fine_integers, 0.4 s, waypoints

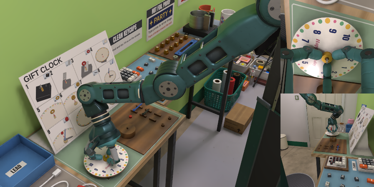R 431 -247 20, 1 -1 -100, 19 -98 1, 24, tips 0 -20 136, 17 10 136, -18 10 136. Base. Camera 674 491 852, -36 -72 -59, -89 45 0
43136,-24674,1958,31182,2953,195,2386,0,-2039,13622,1740,1005,13641,-1750,1010,13633,0,0,0

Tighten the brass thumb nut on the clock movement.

43210,-24591,2011,26503,16542,154,2399,0,-2048,13631,1756,998,13635,-1732,985,13625,16,0,5
